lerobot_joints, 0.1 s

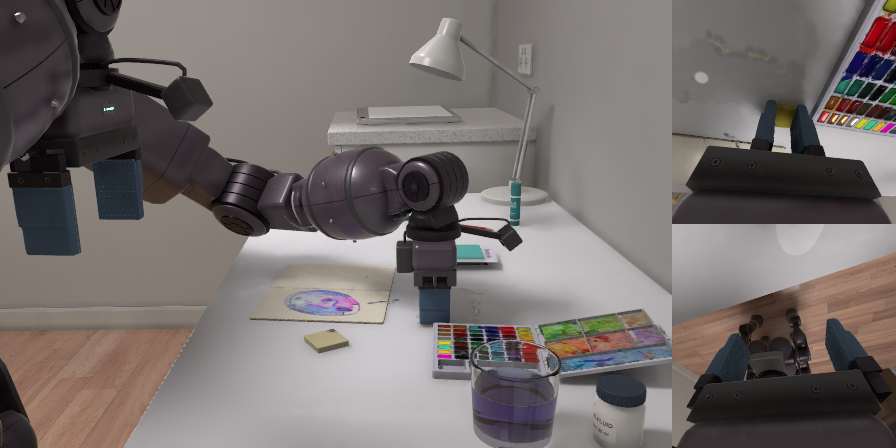R joints 101 70 -32 136 -85 113 -93, 586 -174 879, 0 0 -100, 0 -100 0, 94. L joints 91 40 -25 77 46 -103 37, 851 185 665, 2 -1 -100, 5 -100 1, 21. Torso joints 18. Camera 863 -645 1005, -16 95 -26, 99 16 -3
{"right_j1.pos": 100.6, "right_j2.pos": 69.7, "right_j3.pos": -32.0, "right_j4.pos": 136.4, "right_j5.pos": -85.1, "right_j6.pos": 112.6, "right_j7.pos": -92.8, "right_grip.pos": 100, "left_j1.pos": 90.7, "left_j2.pos": 40.4, "left_j3.pos": -24.7, "left_j4.pos": 77.5, "left_j5.pos": 46.0, "left_j6.pos": -103.3, "left_j7.pos": 36.8, "left_grip.pos": 23, "t1.pos": 17.8}

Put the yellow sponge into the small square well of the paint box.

{"right_j1.pos": 100.6, "right_j2.pos": 69.6, "right_j3.pos": -32.1, "right_j4.pos": 136.4, "right_j5.pos": -85.1, "right_j6.pos": 112.6, "right_j7.pos": -92.8, "right_grip.pos": 100, "left_j1.pos": 89.4, "left_j2.pos": 40.7, "left_j3.pos": -24.3, "left_j4.pos": 79.9, "left_j5.pos": 46.2, "left_j6.pos": -104.1, "left_j7.pos": 37.8, "left_grip.pos": 23, "t1.pos": 17.8}
